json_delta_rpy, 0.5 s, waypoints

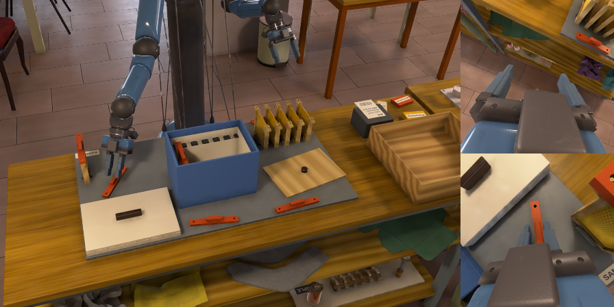R 597 -665 57, 39 -43 -81, -74 -68 0, 27. L 391 216 142, 64 0 -77, 0 -100 0, 94. Base. Camera 1832 -1006 1200, -64 42 -65, 53 85 2

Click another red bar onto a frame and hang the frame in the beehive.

{"right": {"position": {"x": 0.5, "y": -0.1, "z": -17.0}, "rotation": {"roll": 0.0, "pitch": -0.1, "yaw": 0.0}, "grip": 0.00}, "left": {"position": {"x": 0.2, "y": 0.0, "z": -0.1}}, "base": {"forward": -0.1, "left": 0.0, "turn_left": 0.0}}
